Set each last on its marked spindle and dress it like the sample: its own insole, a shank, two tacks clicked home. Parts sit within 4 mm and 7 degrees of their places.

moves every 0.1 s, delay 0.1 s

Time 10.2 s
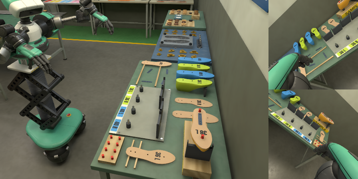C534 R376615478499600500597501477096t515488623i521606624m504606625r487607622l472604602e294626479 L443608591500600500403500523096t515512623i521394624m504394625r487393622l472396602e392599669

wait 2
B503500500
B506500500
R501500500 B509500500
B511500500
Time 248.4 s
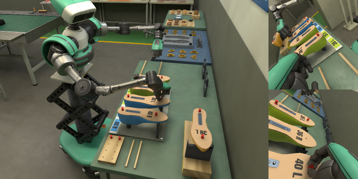C534 R529662472504600506554493584003t515538624i524557625m506556625r490542556l478541551e437635457 L532655582500600500524500597013t517473607i517434608m506457574r490460566l478461559e476622655

Rt500499500i500501500m500501500
hold
Rt500499499i500503499m500502499
Rt500498500i500503500m500503500
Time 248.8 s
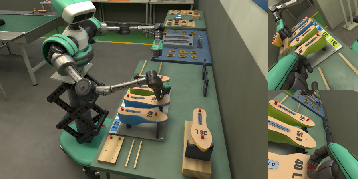C534 R529662473504600506554493584006t515536625i524558625m506557625r490542556l478541551e438635457 L532655582500600500524500597013t517473607i517434608m506457574r490460566l478461559e476622655

Rt500498500m500503500
Ri500501500
R499499500t500498500r500498502l500499502
R499495500r500499504l500499503
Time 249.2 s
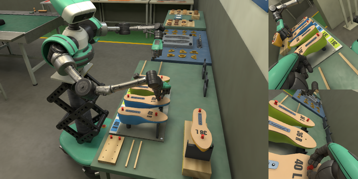C534 R529662473504600506554493584011t515534624i524560625m506560625r490542556l478541551e438635457 L532655582500600500524500597013t517473607i517434608m506457574r490460566l478461559e476622655

R500492500499500500500
R500491500497500502500m500501501r500499506l501498503
R500492500494500504500l501498503
Rr500499505l501499503
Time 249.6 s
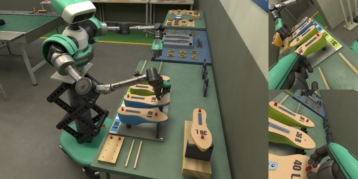C534 R529660472502600503554496584013t514533624i524560625m506561625r490540562l478539555e438634457 L532655582500600500524500597013t517473607i517434608m506457574r490460566l478461559e476622655

Rr500500502
Rr500500502l501500502
Rt501503500i500499501m500496500l500500502
Rt501505500i500496501m500494500
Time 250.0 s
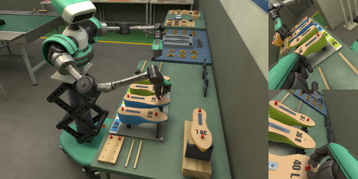C534 R529659472500600500554499584012t515533624i524560625m506560626r490540566l479539559e439632458 L532655582500600500524500597013t517473607i517434608m506457574r490460566l478461559e476622655

Rm500494500
Rt500505500i499493500m500494500
Rt500504500i499493499m500495499
Rt500504500i500494499
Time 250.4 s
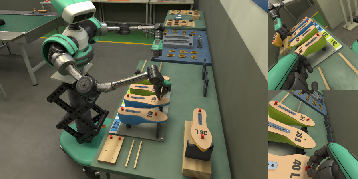C534 R529659472500600500554499584000t515539624i524555626m506553626r490540566l478539559e439632458 L532655582500600500524500597013t517473607i517434608m506457574r490460566l478461559e476622655

R500500500t500502499i500497499m500498499
R500505500t500506498i499496499m500496499r500501498l501501499
R500512500t501510496i498494498m499494498r500500497l501501497
R499516500t501508498i499496499m499496499
